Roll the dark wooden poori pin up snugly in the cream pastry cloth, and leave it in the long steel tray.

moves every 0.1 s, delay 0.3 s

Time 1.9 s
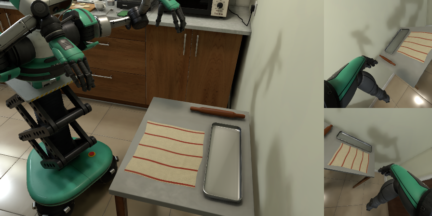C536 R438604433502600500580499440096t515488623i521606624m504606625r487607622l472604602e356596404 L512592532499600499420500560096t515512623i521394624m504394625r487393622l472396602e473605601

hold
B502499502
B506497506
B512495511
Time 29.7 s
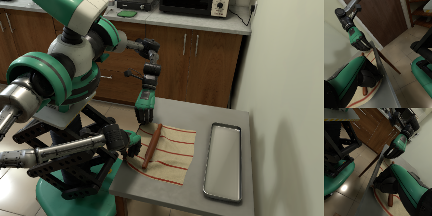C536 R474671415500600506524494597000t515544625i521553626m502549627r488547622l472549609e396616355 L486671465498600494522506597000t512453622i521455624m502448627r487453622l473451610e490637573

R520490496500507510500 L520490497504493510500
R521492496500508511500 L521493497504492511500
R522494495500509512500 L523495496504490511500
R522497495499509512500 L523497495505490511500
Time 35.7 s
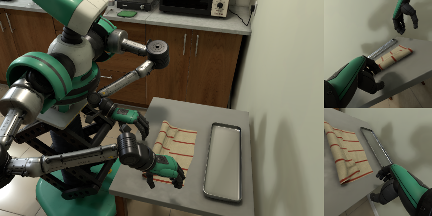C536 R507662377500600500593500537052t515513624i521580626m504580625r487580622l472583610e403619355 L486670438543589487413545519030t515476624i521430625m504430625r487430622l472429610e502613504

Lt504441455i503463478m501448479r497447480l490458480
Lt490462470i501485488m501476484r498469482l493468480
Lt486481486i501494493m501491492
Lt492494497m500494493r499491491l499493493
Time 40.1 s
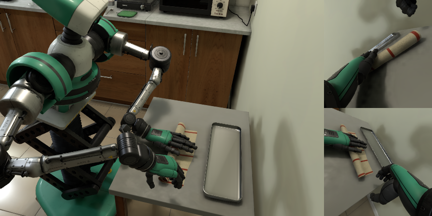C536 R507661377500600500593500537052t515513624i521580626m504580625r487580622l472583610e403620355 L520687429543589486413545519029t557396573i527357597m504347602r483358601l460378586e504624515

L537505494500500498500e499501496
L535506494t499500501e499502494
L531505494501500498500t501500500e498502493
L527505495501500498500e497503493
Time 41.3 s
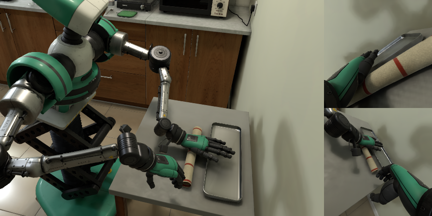C536 R507662377500600500593500537052t515513624i521580626m504580625r487580622l472583610e403620355 L553685422547587486415548519030t556397575i527357597m504347602r482358602l460377585e503622512

L492481541t499500500e507482542
R501500502 L491482549t499500500e505483548
R505500508500503500500 L491483552t499500500e501484552
R510500516500506500500 L491484553e497485553
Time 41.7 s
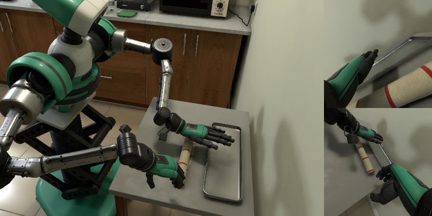C536 R507661377500600500593500537052t515513624i521580626m504580625r487580622l472583610e403620355 L552676431548587486415550519030t556396574i527357597m504347602r483358601l460377585e506617520

R518498527500510500500 L493484553e492485553
R525499537500514500500 L495487554e488487554
R530497543500517500500 L498488555e482490556
R531499545500518500500 L500490556e477492555
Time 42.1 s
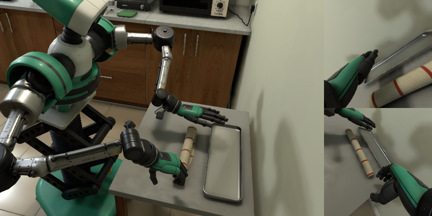C536 R510662381500600500595500531052t515513624i521580626m504580625r487580622l472583610e405621355 L549669452548586485416550518030t555396574i527357597m504347602r483358601l460377585e508610541

R530497545499518500500 L501490554e473492551
R528500544499517500500 L501491551e469496549
R524501542500515499500 L501492542e471499539
R518505539500513498500 L500494530e477501527
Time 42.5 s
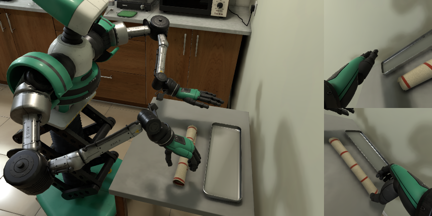C536 R524661399500600500600500507052t515513624i521580626m504580625r487580622l472583610e422631360 L549664475548586485416550518030t555396574i527357597m504347602r483358601l460377585e502605564

R513508535500510498500 L500497516e487501514
R510508532500508498500 Le495499506
R507508526500507498500 L500500501
R504506519500505499500
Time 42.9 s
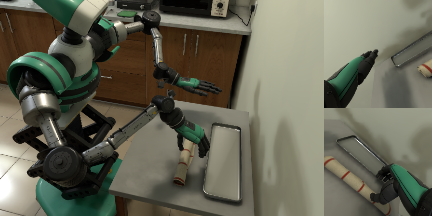C536 R534662416501600500599499486052t515513624i521580626m504580625r487580622l472583610e441637370 L549661491548587485415550518030t555396574i527357597m504347602r483358601l460377585e491605582

R502503510
hold
R500500500500500499500
hold
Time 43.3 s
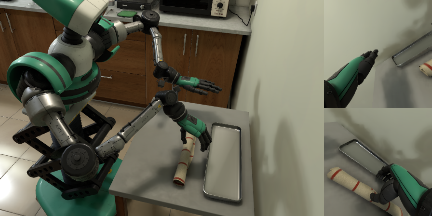C536 R537665426503600499597497477052t515513624i521580626m504580625r487580622l472583610e448640377 L550661492548587486415550519030t555396574i527357597m504347602r483358601l460377585e489604583

R499500500500500500500
R499498496
R498496488
R494493477500498500500 L499500499
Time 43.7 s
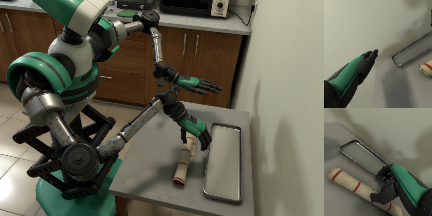C536 R537665426504600499597496477052t515513624i521580626m504580625r487580622l472583610e449640378 L550661492548587486415550519030t555396574i527357597m504347602r483358601l460377585e489604583

R490491467500495500500 L499501496
R487492460500491500500 L498502488
R484495456500487501500e465486471 L496504477500500501500
R482499456500484501500e461484472 L493507464500500502500
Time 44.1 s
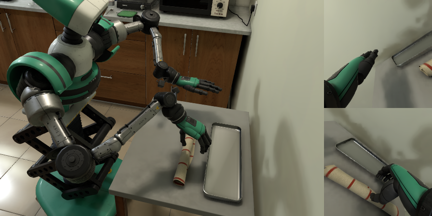C536 R535663419503600499598497479052t515513624i521580626m504580625r487580622l472583610e446639375 L549661492548587486415550519030t555396574i527357597m504347602r483358601l460377585e489604583

R482499456500483501500 L491509453501500502500e531499455
R482500457500482501500 L491510448501500502500e530501448
R482500456500482501500 L490510447500500502500e525505447
R482500457500482501500 L491510447500500502500e520508447
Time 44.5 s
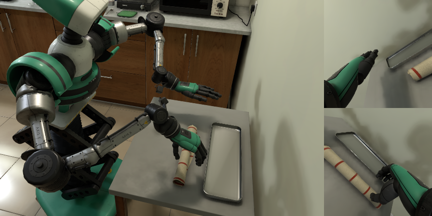C536 R529662404502600500600498495052t515513624i521580626m504580625r487580622l472583610e431634364 L548663483546587486415549518030t555396574i527357597m504347602r483358601l460377585e496605575

R482499460500483501500 L491510447e515511446
R486500467500486500500 L492511447500500501500e511512446
R490500477500490500500 L493511447e506512447
R494501487500494501500 L493513448e502514449
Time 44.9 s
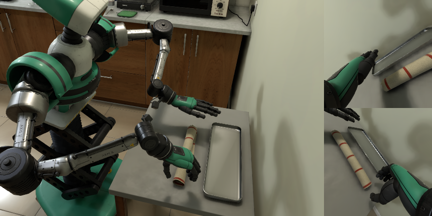C536 R519662384501600500597499525052t515513624i521580626m504580625r487580622l472583610e417627358 L543668458543589487413545519030t555396574i527357597m504347602r483358601l460377585e506606552

L494512451e497514451
L494516460e495515460
L496518472e494514471
L498521485
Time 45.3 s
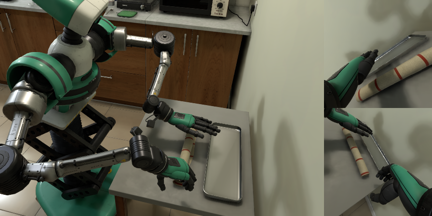C536 R515662375500600501593500537052t515513624i521580626m504580625r487580622l472583610e411624356 L539674436543590487412544519030t555396574i527357597m504347602r483358601l460377585e508612529

L500519494
L500517500
L500512501
L500508501
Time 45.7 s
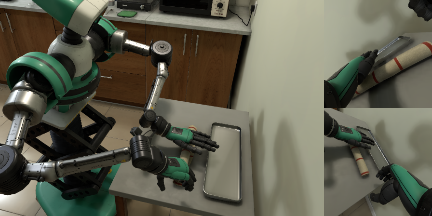C536 R515662375500600500593500537052t515513624i521580626m504580625r487580622l472583610e411624356 L537682425543589487412545519030t555396574i527357597m504347602r483358601l460377585e505618516

L500505500
L499504500
hold
Lr500501500
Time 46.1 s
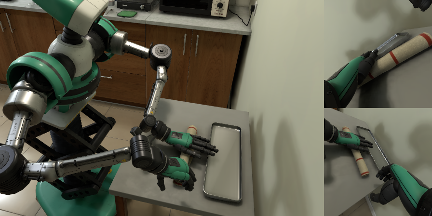C536 R515662375500600500593500537052t515513624i521580626m504580625r487580622l472583610e411624356 L537686425543589487413545519030t555396574i527357597m504347602r483358601l460377585e504621515

Lr500497496
hold
L501503501
L503503500
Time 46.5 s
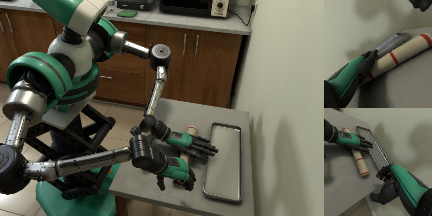C536 R515662375500600500593500537052t515513624i521580626m504580625r487580622l472583610e411624356 L537686425543589486413545518029t555396574i527357597m504347602r483360603l460377585e504622515

L506503499501500498500
L510503498e499499496
L515503498500500498500e499499495
L519503497500500498500e499500495
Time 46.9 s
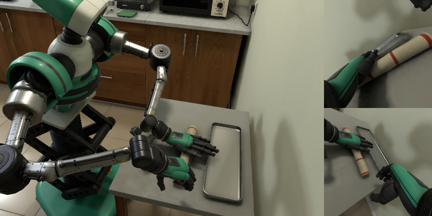C536 R515662375500600500593500537052t515513624i521580626m504580625r487580622l472583610e411624356 L538686425543589486413545518029t555396574i527357597m504347602r483358601l460377585e504622515

L520502497501500498500
L519502497501500498500t500500501
L516502497t499500501
L513501498t498500501
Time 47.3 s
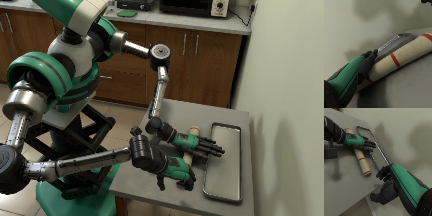C536 R515662375500600500593500537052t515513624i521580626m504580625r487580622l472583610e411624356 L544686423545588485414547518029t555396574i527357597m504347602r483358601l460377585e504621513

L510497500500500499500
L507491500t499500500
L503485504t499500500
L499480510t501500500e505485512
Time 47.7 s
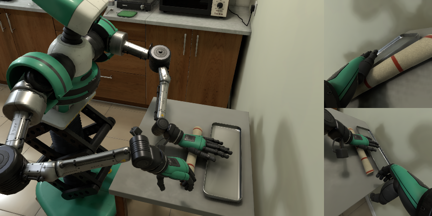C536 R515662375500600500593500537052t515513624i521580626m504580625r487580622l472583610e411624356 L550685422546588486414548519029t554396575i527357597m504347602r483358601l460377585e504622512

L496479523t502500499e507482523
L494480535e508482535
R500500501 L492483544e507484544
R500500502 L492484549e503484548
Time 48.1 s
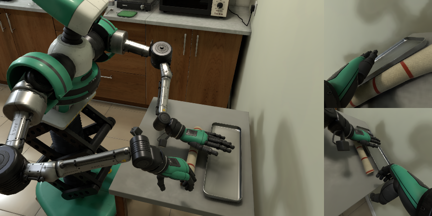C536 R515662375500600500593500537052t515513624i521580626m504580625r487580622l472583610e411624356 L551679425547587486415549518029t554396575i527357597m504347602r483358601l460377585e505618515

R503499507500503500500 L492484551e499484550
R507498516500506500500 L492484551r500501500e495485550
R513499528500510500500 L494487552r499497496e492488551
R519498538499515500500 L498487552e487489552
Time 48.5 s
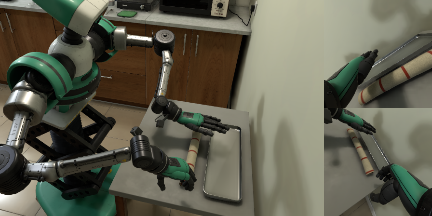C536 R516662376500600500593500537052t515513624i521580626m504580625r487580622l472583610e411625356 L549672443547587485415549518029t555396574i527357597m504347602r483358601l460377585e508611532

R521499545500517500500 L500490553e482491552
R522497547500518500500 L502489553r500496495e477491552
R521499547500518500500 L502491552r500497496e473495550
R521499546500517500500 L503491549e470498546
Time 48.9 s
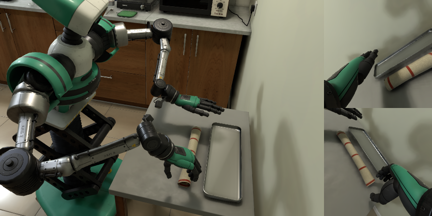C536 R522661388500600500598500520052t515513624i521580626m504580625r487580622l472583610e418628358 L547666465547587485415549519029t555396574i527357597m504347602r482358602l460377585e506606553

R518502542500515499500 L502493540r500501500e472500538
R514505538500513499500 L501495528r500497496e479500525
R511507534500510498500 L501497516
R509508531500508498500
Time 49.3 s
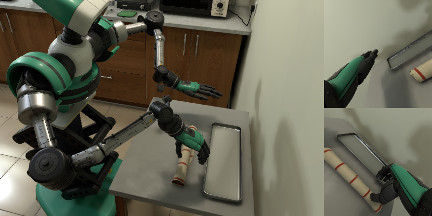C536 R532661407500600500600500495052t515513624i521580626m504580625r487580622l472583610e435633365 L549662486547587485415549518029t555396574i527357597m504347602r483358602l460377585e495603575

R506508525500507499500 L500500501
R504505518499505499500
R502502510
R501501504500501499500
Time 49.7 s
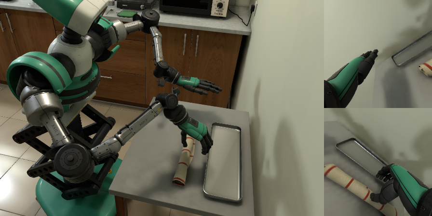C536 R537664421502600500598498480052t515513624i521580626m504580625r487580622l472583610e446637374 L549661492547587485415549519029t555396574i527357597m504347602r483358602l460377585e489603583

hold
hold
R499500500t500501500i500499500m500499500l500499500
R495500500
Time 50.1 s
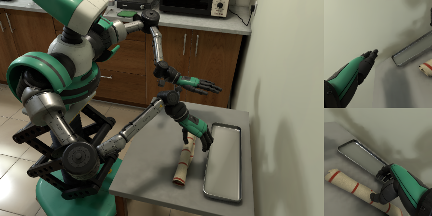C536 R539665425504600499597496477052t515513624i521580626m504580625r487580622l472583610e449639378 L550661492547587486415549519029t555396574i527357597m504347602r483358601l460377585e489603583

R490500500
R485501500
R483504500t500501500i500499500r500499500l500499500
R487510500500501501500m500499500
